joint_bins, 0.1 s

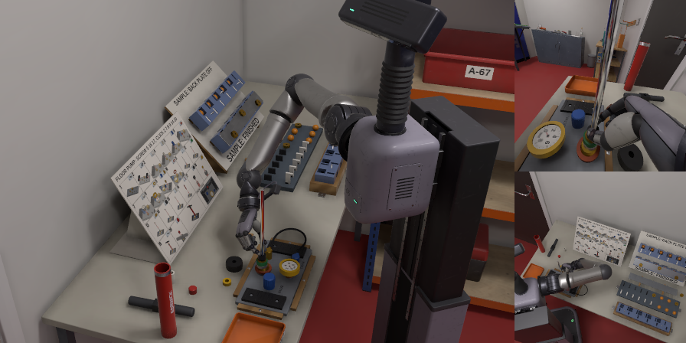R joints 14 90 118 117 -36 -29 -52, 285 -180 86, -36 51 -78, 82 57 -1, 1, tips 13 29 103, 13 50 104, 5 36 62, -8 34 54. Torso joints 828. Base. Camera 662 1024 1126, -25 -81 -53, -96 29 0

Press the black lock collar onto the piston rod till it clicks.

128 127 127 127 128 128 127 0 128 127 129 128 129 129 128 128 128 128 128 128 128 128 128 128
